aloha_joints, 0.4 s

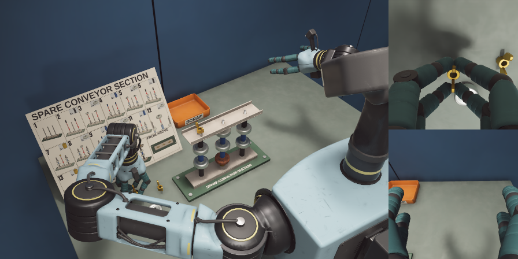R joints 40 66 -30 125 38 -62 136, 584 -270 284, 90 8 -44, 9 -100 -1, 112, tips 19 -66 131, 19 66 131, -19 66 131, -19 -66 131. L joints 95 56 -111 89 -87 74 -52, 508 316 57, -1 0 -100, 11 -99 0, 0, tips 18 8 130, 19 -7 131, -19 -8 131, -19 7 131. Torso joints 723. Base. Camera -214 439 941, 67 -30 -68, -44 -90 -4
[1.655, 0.970, -1.939, 1.551, -1.511, 1.283, -0.902, 0.00, 0.018, 0.008, 0.130, 0.019, -0.007, 0.131, -0.019, -0.008, 0.131, -0.019, 0.007, 0.131, 0.696, 1.149, -0.527, 2.180, 0.660, -1.075, 2.378, 1.00, 0.019, -0.066, 0.131, 0.019, 0.066, 0.131, -0.019, 0.066, 0.131, -0.019, -0.066, 0.131, 0.723, 0.000, 0.000, 0.000]

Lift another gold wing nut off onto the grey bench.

[1.590, 0.949, -1.953, 1.521, -1.538, 1.206, -0.919, 0.00, 0.018, -0.001, 0.126, 0.019, 0.008, 0.123, -0.019, 0.009, 0.122, -0.019, -0.008, 0.123, 0.698, 1.150, -0.526, 2.181, 0.663, -1.077, 2.377, 1.00, 0.019, -0.066, 0.131, 0.019, 0.066, 0.131, -0.019, 0.066, 0.131, -0.019, -0.066, 0.131, 0.722, 0.000, 0.000, 0.000]
